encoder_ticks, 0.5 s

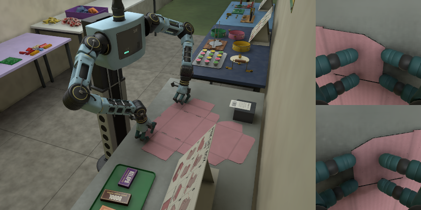R joints 49 58 -95 114 58 -51 -29, 328 -162 -1, 1 26 -97, -1 97 26, 24, tips 19 -21 109, 19 19 109, -19 19 109, -19 -21 109. L joints 49 64 -96 114 61 -48 -33, 323 197 -2, 0 -25 -97, -1 97 -25, 24, tips 19 21 109, 19 -19 109, -19 -19 109, -19 21 109. Torso joints 765. Base. Camera 1005 -967 919, -49 66 -57, 81 58 -3
2606,2706,962,3340,2709,1472,1723,24,19,-21,109,19,19,109,-19,19,109,-19,-21,109,2606,2772,955,3348,2743,1500,1671,24,19,21,109,19,-19,109,-19,-19,109,-19,21,109,765,0,0,2048

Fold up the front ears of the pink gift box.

2584,2720,954,3374,2667,1479,1757,15,19,-18,107,19,14,106,-19,14,106,-19,-16,106,2586,2785,946,3380,2704,1509,1705,15,19,17,107,19,-14,106,-19,-14,106,-19,16,106,765,0,0,2048
